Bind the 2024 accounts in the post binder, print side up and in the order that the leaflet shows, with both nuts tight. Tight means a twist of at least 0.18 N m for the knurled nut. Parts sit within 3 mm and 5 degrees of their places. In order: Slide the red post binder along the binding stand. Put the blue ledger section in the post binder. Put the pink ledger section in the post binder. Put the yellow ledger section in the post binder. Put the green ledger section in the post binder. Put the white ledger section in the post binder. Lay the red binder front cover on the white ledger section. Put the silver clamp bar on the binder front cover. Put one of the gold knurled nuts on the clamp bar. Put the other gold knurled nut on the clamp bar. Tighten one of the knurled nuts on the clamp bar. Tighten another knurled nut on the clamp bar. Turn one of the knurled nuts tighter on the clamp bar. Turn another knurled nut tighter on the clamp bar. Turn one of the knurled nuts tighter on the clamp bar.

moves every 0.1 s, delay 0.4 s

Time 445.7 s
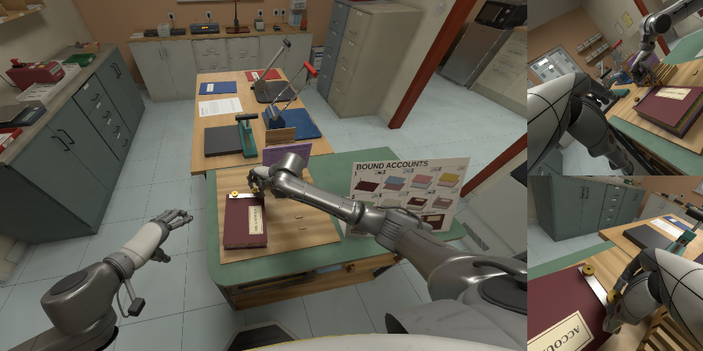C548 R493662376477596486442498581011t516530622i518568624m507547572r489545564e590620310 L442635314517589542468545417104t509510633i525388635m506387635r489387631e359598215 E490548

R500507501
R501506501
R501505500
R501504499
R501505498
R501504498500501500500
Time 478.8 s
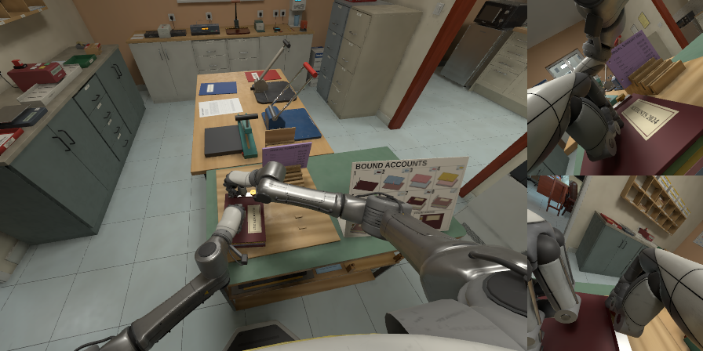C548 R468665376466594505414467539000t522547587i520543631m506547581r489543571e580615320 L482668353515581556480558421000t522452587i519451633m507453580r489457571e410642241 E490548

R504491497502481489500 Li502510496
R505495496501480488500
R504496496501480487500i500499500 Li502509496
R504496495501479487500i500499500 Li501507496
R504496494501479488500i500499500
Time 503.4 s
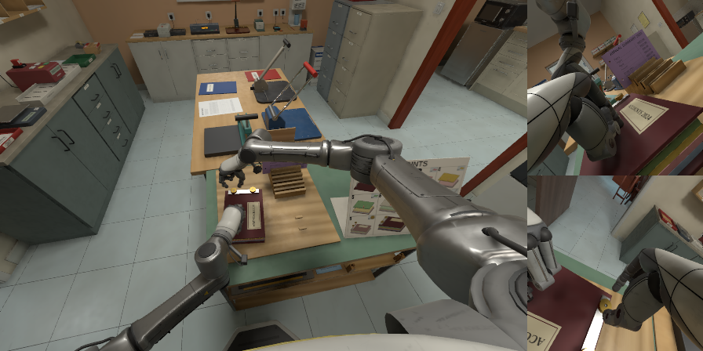C548 R471657380500600500400500498020t514525634i516576635m507547581r489543572e570584340 L482669352514581556480558421000t522452587i519451634m507453580r489457571e410642240 E490548

R501511501t500506499i501494499m500500497r500500497 Li502510495
R500510500t500499500i500501500m500500501r500500501
R500510499
Rr500500502
hold
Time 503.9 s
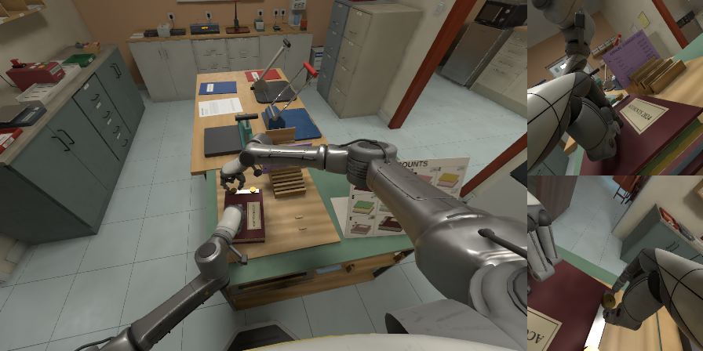C548 R472662381500600500400500498016t515528634i516574635m507547580r489543571e568587339 L482669352515581556480558421000t522452587i519451634m507453580r489457571e410642240 E490548

hold
Rt500501501i500500501
Rt501503501i500497501
R501501500t501504500i500496500
Rt501506500i500494500
Rt501505500i500493500 Li501510495
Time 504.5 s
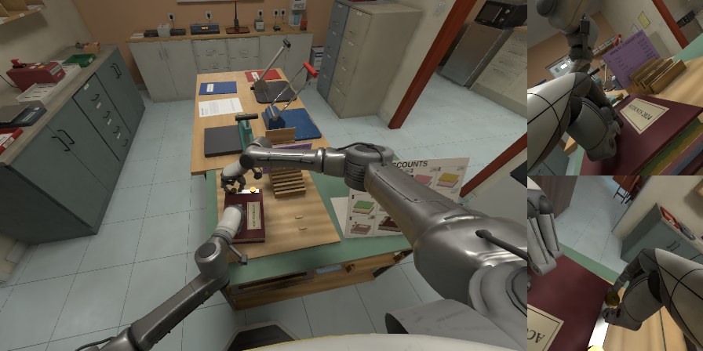C548 R471665381500600500400500498017t515527634i517574635m507547581r489543571e567589339 L482669352514581556480558421000t522452587i519450634m507453580r489457571e410642240 E490548

hold
Rt500501499i500496499 Li501510496
Rt501514496i502484495m500500498r500500498 Li501509496
Rt503526491i505473490m500500496r500500497 Li501510496
Rt503533487i506467486r500500497 Li502512495
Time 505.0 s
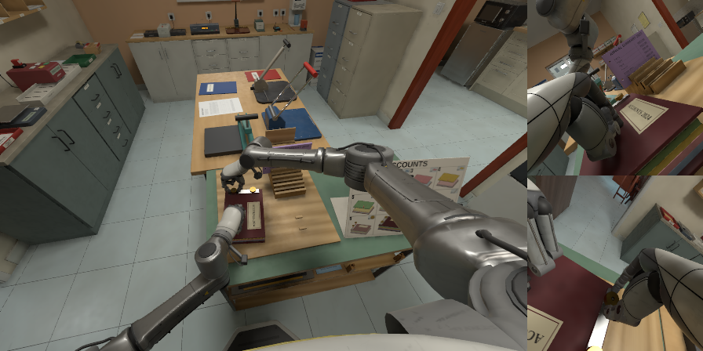C548 R471665381499600500400499498011t515532635i516571636m507547581r489543571e567589339 L482669352515581556480558421000t522452587i519450634m507453580r489457571e410642240 E490548

Rt503532487m500500496r500500497 Li502511495
Rt503532487i504467485m500500497r500500497 Li502511495
Rt503531487m500500497r500500497 Li502512494
Rt503531487m500500497r500500497 Li502511495
R501502499500504499500t504531487m500500497r500501497
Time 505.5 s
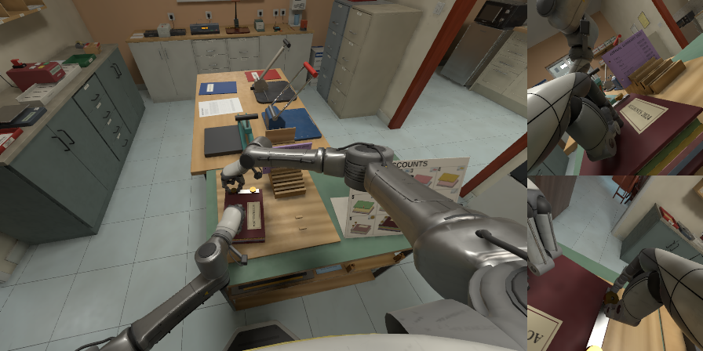C548 R471665381499600500400499498008t516534634i518569636m507547577r489543568e567589339 L482669352515581556480558421000t522452587i519450634m507453580r489457571e410642240 E490548

R501502498500519499500t504532487m500500497r500501497e510522488 Li501514494
R502502498500535499500t504532487m500500497r500501497e514543476 Li501512494
R502502498500546500500t504532487m500501497r500501498
R501502499501553500500t504532487i504468486
R501501499501543500500t504532487m500501498r500502499 Li503512494
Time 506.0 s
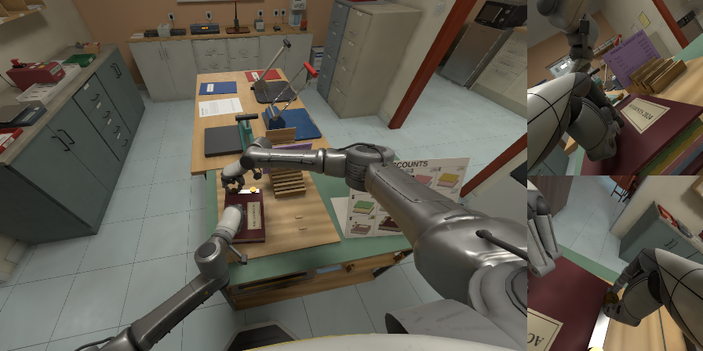C548 R472665381500600500400500504008t516534634i518568636m507547572r489544563e567589338 L482669352515581556480558421000t522452587i520450634m507453580r489457571e411642240 E490548

R502501499501522500500t504532487m500501499 Li503511495
Rt504532487 Li502510495
Rt504532487 Li501508496
Rt504530488i505469487
Rt502515495i502485495 Li501507497
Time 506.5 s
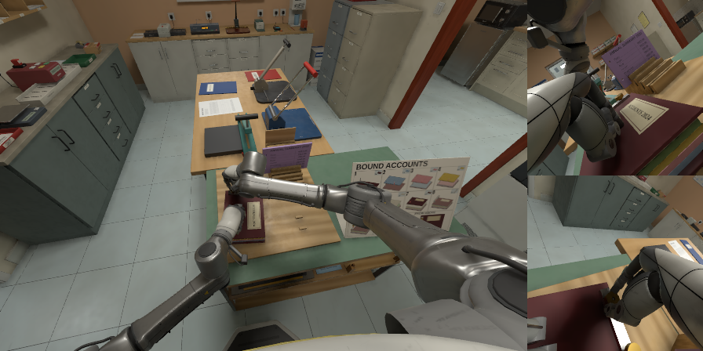C548 R471665381499600499427500568008t516534634i518568636m507548568r489546561e569611325 L483669352515581556480558421000t522453587i519452633m507453580r489457571e410642240 E490548

Rt500499500i500499500
Ri500501500 Li501508496
Rt500499500 Li501509496
Rt500499500
Rt500498500i500500499
Rt499495500i500503499m500500501r500499501 Li502510495
